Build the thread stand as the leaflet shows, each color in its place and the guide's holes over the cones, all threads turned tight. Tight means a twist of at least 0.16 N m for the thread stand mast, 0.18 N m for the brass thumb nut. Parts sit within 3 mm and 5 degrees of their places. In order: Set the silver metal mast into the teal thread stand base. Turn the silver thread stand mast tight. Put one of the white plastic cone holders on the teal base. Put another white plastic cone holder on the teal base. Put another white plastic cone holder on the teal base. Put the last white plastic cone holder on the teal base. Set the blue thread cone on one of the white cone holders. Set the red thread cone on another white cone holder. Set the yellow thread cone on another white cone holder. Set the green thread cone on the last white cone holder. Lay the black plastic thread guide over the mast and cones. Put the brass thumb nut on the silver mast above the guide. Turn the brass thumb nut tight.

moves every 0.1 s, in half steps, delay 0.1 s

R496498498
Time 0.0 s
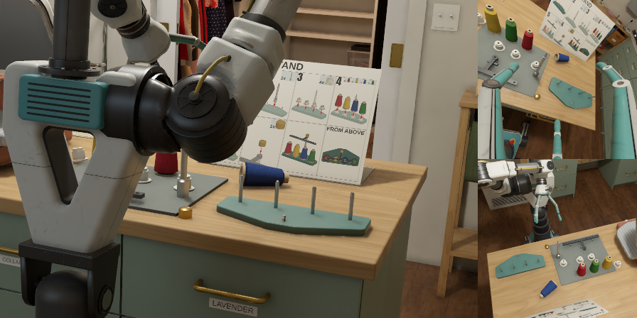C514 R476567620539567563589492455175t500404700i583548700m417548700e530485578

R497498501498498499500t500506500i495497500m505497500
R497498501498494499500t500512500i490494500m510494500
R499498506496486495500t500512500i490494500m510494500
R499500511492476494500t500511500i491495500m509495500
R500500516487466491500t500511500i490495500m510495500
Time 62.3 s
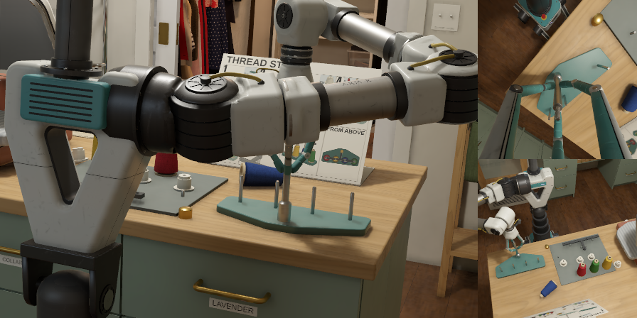C514 R528599616500600500520500598009t500489699i511504700m492507699e582544550

R498496499500644500500t500510497i486496495m509492496
R498496499500646500500t500511496m511491495
R498496499500644500500i485495494e501496489
R498496499501646498500t500512496m511491495
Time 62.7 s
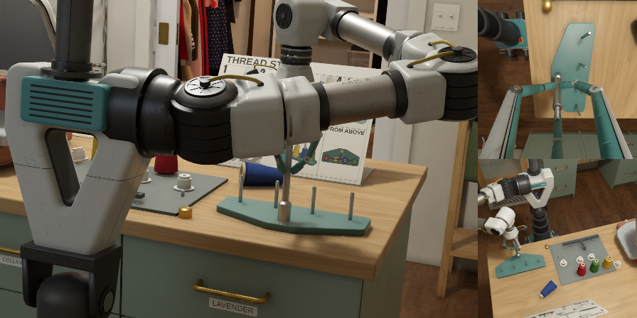C514 R528599617500600500582500557009t500489699i510505699m491506699e582543549

R496496498501644498500
R496498498501646498500e500494491
R498498499500644500500
R498496499500646500500e499488488
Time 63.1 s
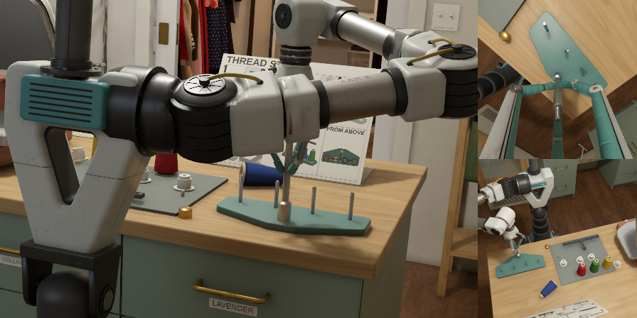C514 R528599617500600500599500483009t500490699i510505699m491506699e582542549

R498496499500646500500t500511496i485496494m511490495
R498496499501646498500
R496496498501644498500
R496498498501644498500e500492491
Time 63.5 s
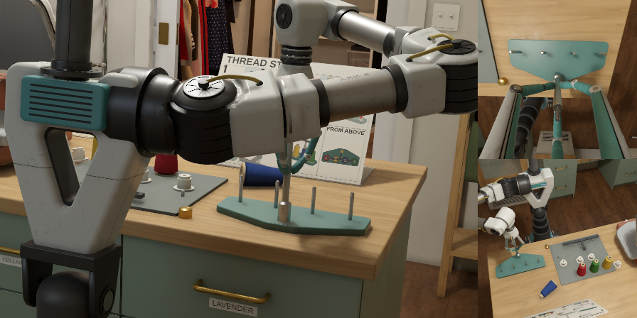C514 R528599617500600500559500419009t500490699i510505699m490506699e582540548

R496498498500644500500
R496496498500644500500
R496496498500646500500
R496496498500646500500e500494491
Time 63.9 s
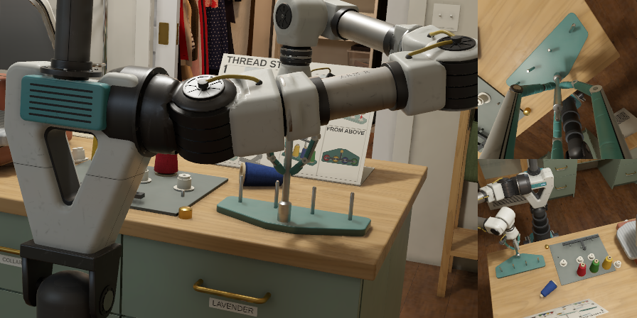C514 R528599617500600500486500401009t500490699i510506699m490506699e582539548

R496496498500642500500
R496496498500628500500
R496496498500606500500t500508497i489497496m508492496
R496496498500572500500t500503499i496499499m503497499
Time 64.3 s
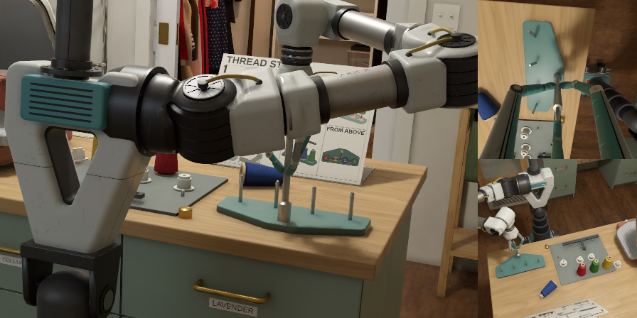C514 R528599617500600500422500437009t500490699i510506699m490506699e582538547

R496494498t500499500i501500500m499500500
Rt500499500i501501500m499501500
Rt500499500i501501500m498501500
Rt500498500i502502500m498501500
